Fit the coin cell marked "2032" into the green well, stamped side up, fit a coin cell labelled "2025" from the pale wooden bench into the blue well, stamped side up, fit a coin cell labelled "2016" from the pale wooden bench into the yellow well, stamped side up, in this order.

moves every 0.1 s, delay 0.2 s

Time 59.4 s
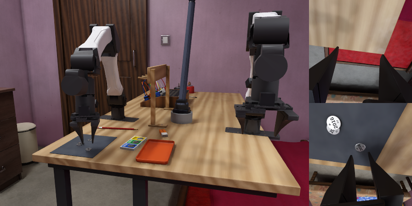C512 R447570427499598483596505526028 L568550393500600502594501465075

R499507501
hold
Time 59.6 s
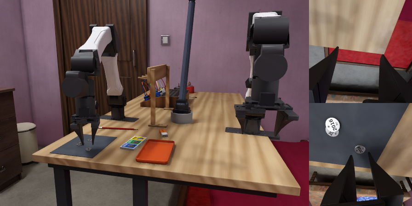C512 R447571426499598482596506526028 L568550393500600502594501465075

hold
R500507502
R500509502502500499500
R500511502
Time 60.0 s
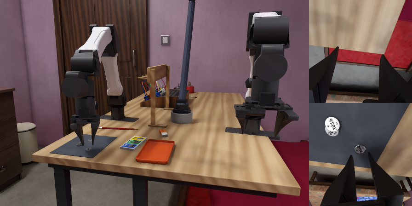C512 R447571426499598482596506526028 L568550393500600502594501465075

R500512501502500499500
R499511501
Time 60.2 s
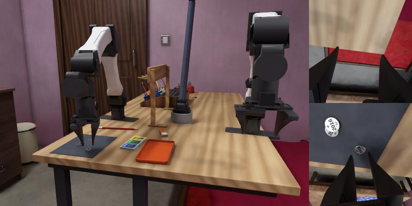C512 R447572426499599483596505527028 L568550393500600502594501465075

R499510501
R499509501
